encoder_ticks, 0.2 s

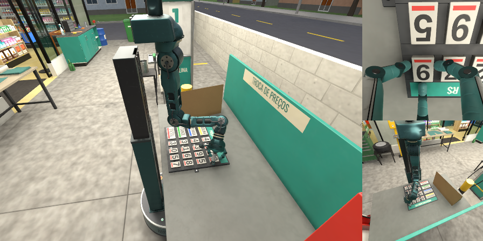R joints 23 -4 105 -41 -103 -92, 297 -170 20, 0 0 -100, 50 86 0, 50, tips 0 -34 152, 29 17 152, -28 16 152. Torso joints 811. Base. Camera 17 -808 819, 10 79 -60, 99 -15 -2
2310,2005,3241,1579,873,1003,50,0,-34,152,29,17,152,-28,16,152,811,0,0,2048

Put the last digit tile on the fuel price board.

2310,2007,3269,1574,851,983,49,0,-31,152,29,17,153,-26,15,152,811,0,0,2048
